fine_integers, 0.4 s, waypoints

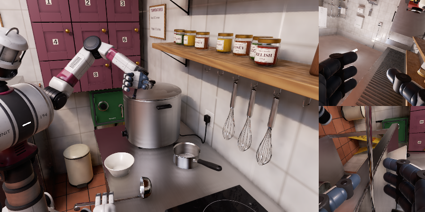R 523 2 15, -55 76 -35, -18 30 94, 34, tips 0 -27 145, 23 25 147, 0 25 147, -23 25 147. L 552 232 432, 41 -91 6, 90 40 -19, 44, tips 0 32 145, 23 -30 146, 0 -30 146, -23 -30 146. Camera 955 -495 675, -36 86 -37, 92 39 0
52299,223,1483,6802,-22100,-15268,3401,0,-2664,14500,2303,2491,14652,0,2507,14680,-2303,2471,14694,55164,23167,43210,7321,14263,-10594,4417,0,3195,14487,2303,-2991,14625,0,-2992,14625,-2303,-2993,14625

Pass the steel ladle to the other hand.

51656,1097,1136,6800,-22100,-15243,2877,0,-2449,14500,2303,2385,14652,0,2402,14681,-2303,2251,14693,55170,23171,43195,7319,14265,-10595,4440,0,3133,14441,2303,-3017,14631,0,-3017,14631,-2303,-3017,14631
